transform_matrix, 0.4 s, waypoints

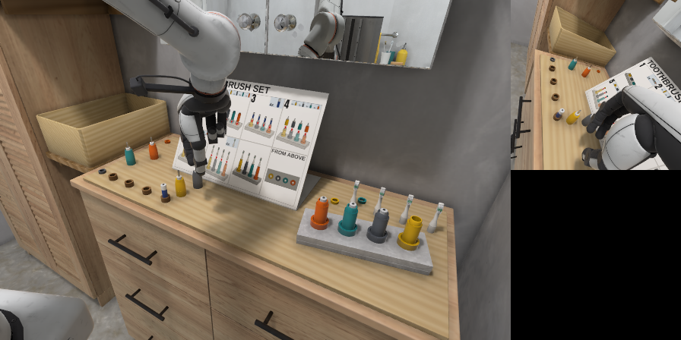R 487 -206 149, 0 -2 -100, 90 43 -1, 27, tips 22 42 177, 34 91 178, 9 91 178, -14 57 94, -31 55 85. Camera -77 -392 455, 87 9 -49, 11 -99 2
matrix: -0.432 0.902 0.000 0.487 0.902 0.432 -0.016 -0.206 -0.014 -0.006 -1.000 0.149; gripper: 0.027; thumb: 0.022 0.042 0.177; index: 0.034 0.091 0.178; middle: 0.009 0.091 0.178; ring: -0.014 0.057 0.094; little: -0.031 0.055 0.085

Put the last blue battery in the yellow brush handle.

matrix: -0.564 0.826 0.000 0.507 0.826 0.564 -0.002 -0.114 -0.002 -0.001 -1.000 0.123; middle: 0.009 0.092 0.178; little: -0.030 0.055 0.085
